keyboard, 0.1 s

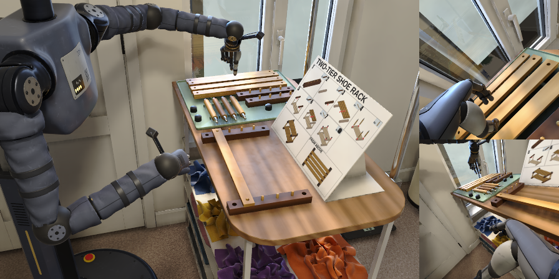R -147 795 1080, -51 68 53, 75 4 66, 96, tips 15 -12 123, 21 106 124, 4 106 125, -13 107 122, -28 104 102. L 97 706 1612, 1 100 -2, 5 -2 -100, 38, tips 15 -20 125, 24 -73 126, 6 -73 126, -10 -40 66, -21 -40 59. Base. Camera 806, 0 55 84, 100 1 0

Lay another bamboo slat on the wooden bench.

L> d1 f4 w17 q3
